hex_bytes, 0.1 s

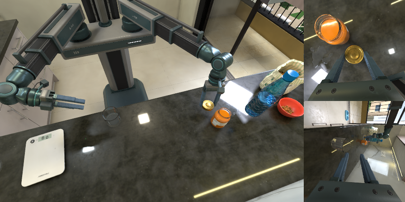R -304 517 337, 89 45 9, 44 -89 5, 36. L 283 643 416, 0 97 -23, -100 0 -1, 59. Camera 704, -1 83 56, 100 1 0

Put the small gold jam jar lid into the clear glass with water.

7FC7EB8058008008008DC7FC7FF8127F97F07FE606
